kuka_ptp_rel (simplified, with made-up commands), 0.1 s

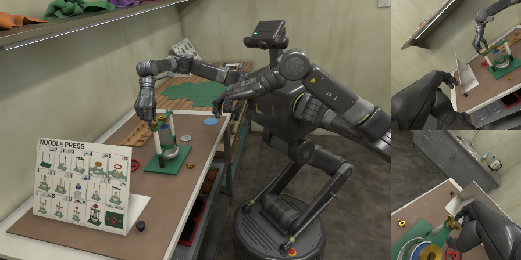R joints 124 44 -99 84 117 -65 -17, 569 -165 248, 0 0 -100, 57 82 0, 27, tips 15 18 125, 15 76 126, 6 44 74, -10 40 66, -22 39 59. L joints 127 69 -72 108 111 -74 7, 440 236 384, 22 -20 -96, -71 64 -30, 66, tips 15 -6 124, 24 -87 125, 7 -88 125, -10 -41 66, -21 -39 60. Torso joints 188. Base. Camera 830 823 736, -36 -80 -48, -88 46 -10

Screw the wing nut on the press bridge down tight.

R: PTP_REL {A1 0.00, A2 -0.14, A3 0.00, A4 0.01, A5 -0.04, A6 0.06, A7 0.15}
R: GRIP(24.7)
R: SET_thumb({thumb_x -0.5, thumb_y 2.4, thumb_z 0.1})
R: SET_index({index_x -0.2, index_y -4.4, index_z 0.0})
